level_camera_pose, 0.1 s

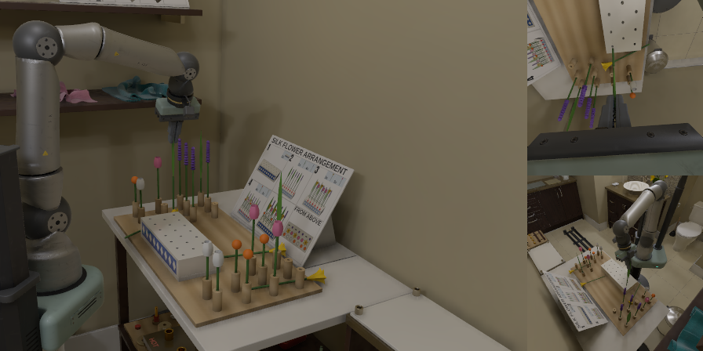R -238 364 1426, -19 93 33, -86 0 -50, 2. Camera 670, 1 31 95, 100 -4 0
R440591606481593533414500450002

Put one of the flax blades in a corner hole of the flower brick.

R441593607481593532413500450000
